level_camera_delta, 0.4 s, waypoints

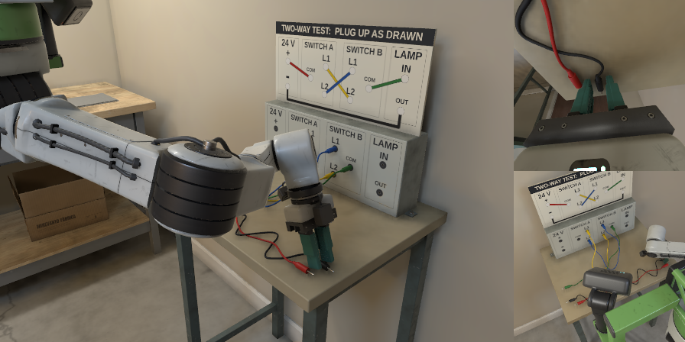R 120 482 659, 22 94 -27, 77 1 63, 26. Base. Camera 499, -1 40 92, 100 2 0

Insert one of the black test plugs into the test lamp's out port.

R500500500500500500474 B500500500
